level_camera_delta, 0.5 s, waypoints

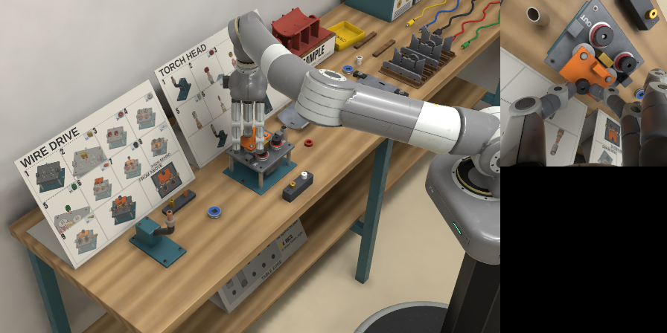R -1 1231 1504, 0 99 -10, 0 -10 -99, 19, tips 0 -23 176, 30 102 174, 0 19 178, -30 95 176. Base. Camera 2221, 0 68 74, 100 0 0

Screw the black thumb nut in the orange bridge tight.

R500496500500388500508t500496500i500502498m500504500r500500500 B500500500
